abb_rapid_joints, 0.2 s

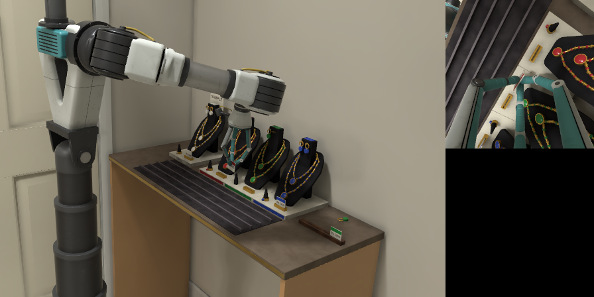R joints 73 36 -89 101 79 -76 71, 566 -82 93, -2 16 -99, 99 -10 -3, 0, tips 0 -6 199, 4 4 199, -4 4 199. Torso joints 495. Base. Camera -651 -1277 722, 66 68 -32, 72 -69 4
MoveAbsJ [73.0,36.3,-89.2,101.3,79.1,-76.1,71.1], vmax, fine, tool0;
g_MoveTo 0.0;
Set_thumb [0.0,-6.1,198.9];
Set_index [3.8,3.8,199.0];
Set_middle [-4.4,3.7,198.9];
Set_torso [495.2];
Set_base [0.0,0.0,0.0];

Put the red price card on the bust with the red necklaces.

MoveAbsJ [72.0,28.3,-89.0,94.2,78.4,-75.3,72.0], vmax, fine, tool0;
g_MoveTo 11.2;
Set_thumb [-1.0,7.9,193.8];
Set_index [-13.7,-6.4,191.1];
Set_middle [11.5,-6.4,191.0];
